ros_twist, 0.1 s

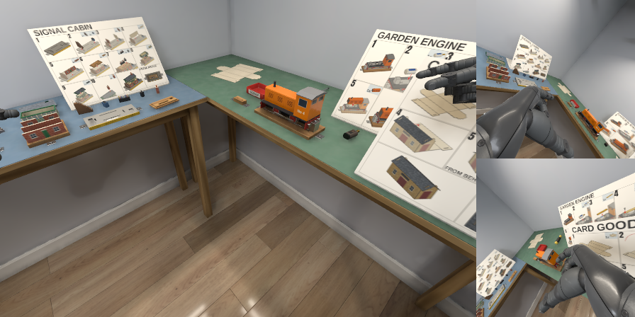R 560 -285 272, 35 88 -34, 90 -41 -15, 59, tips 15 -6 125, 15 92 125, 6 43 74, -10 40 66, -22 39 60. L 427 388 227, 49 -85 -21, -87 -48 -8, 72, tips 15 12 123, 15 -105 124, 6 -44 74, -10 -40 66, -21 -39 60. Base. Head 4 30. Camera 169 6 410, 77 6 -64, 7 -100 -1

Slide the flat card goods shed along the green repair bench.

right_twist: {linear: {x: 0.019, y: 0.058, z: 0.004}, angular: {x: -0.57, y: -0.12, z: -0.40}}
right_gripper: {position: 0.045}
right_thumb: {thumb_x: 0.000, thumb_y: 0.000, thumb_z: 0.000}
right_index: {index_x: 0.000, index_y: -0.042, index_z: -0.074}
right_middle: {middle_x: 0.000, middle_y: 0.000, middle_z: 0.000}
right_ring: {ring_x: 0.000, ring_y: 0.000, ring_z: 0.000}
right_little: {little_x: 0.000, little_y: 0.000, little_z: 0.000}
left_twist: {linear: {x: 0.091, y: -0.076, z: 0.014}, angular: {x: 0.30, y: 0.11, z: 0.14}}
left_gripper: {position: 0.072}
left_thumb: {thumb_x: 0.000, thumb_y: 0.000, thumb_z: 0.000}
left_index: {index_x: 0.000, index_y: 0.000, index_z: 0.000}
left_middle: {middle_x: 0.000, middle_y: 0.000, middle_z: 0.000}
left_ring: {ring_x: 0.000, ring_y: 0.000, ring_z: 0.000}
left_little: {little_x: 0.000, little_y: 0.000, little_z: 0.000}
cmd_vel: {linear: {x: 0.000, y: 0.000}, angular: {z: 0.00}}
head: {pan: 0.00, tilt: 0.00}
